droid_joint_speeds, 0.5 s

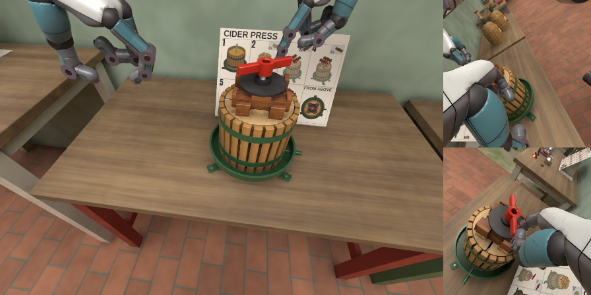R joints -5 126 49 104 138 -64 -48, 670 -238 322, -3 -13 -99, 15 98 -13, 0, tips 44 95 117, 40 137 149, 7 50 80. L joints 122 58 -59 120 121 -82 -28, 550 145 334, 0 0 -100, 10 100 0, 30, tips 24 -23 134, 24 -93 136, 9 -55 93. Torso joints 280. Base. Camera 256 -6 504, 64 -4 -76, -7 -100 0

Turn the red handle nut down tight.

[0.15, -0.08, -0.02, 0.36, -0.07, 0.11, 0.27, 1.00, 0.000, 0.000, 0.000, 0.000, -0.002, 0.001, 0.000, 0.000, 0.000, 0.00, 0.00, 0.00, -0.01, 0.00, 0.00, 0.00, 0.75, 0.000, 0.000, 0.000, 0.000, 0.000, 0.000, 0.000, 0.000, 0.000, 0.000, 0.000, 0.000, 0.000]
